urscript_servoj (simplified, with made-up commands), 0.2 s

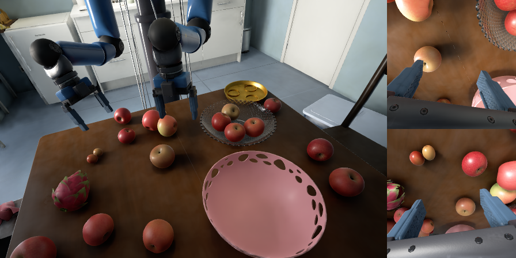R joints 29 -6 119 25 -104 -66, 413 -297 153, 30 30 -90, -71 71 0, 94. L joints -33 23 88 -5 -104 0, 521 -45 174, 15 1 -99, 51 85 9, 94. Torso joints 719. Base. Camera 1023 -126 544, -74 18 -65, 29 95 -6
right: servoj([0.5085, -0.1090, 2.0734, 0.4371, -1.8143, -1.1558])
right: rq_move(0)
left: servoj([-0.5722, 0.4022, 1.5433, -0.0929, -1.8234, -0.0012])
left: rq_move(0)
set_torso([0.719])
set_base([0.000, 0.000, 0.0000])

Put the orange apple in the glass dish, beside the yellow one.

left: servoj([-0.6292, 0.4584, 1.3942, -0.0662, -1.7073, 0.1357])
set_base([0.000, 0.000, 0.0002])
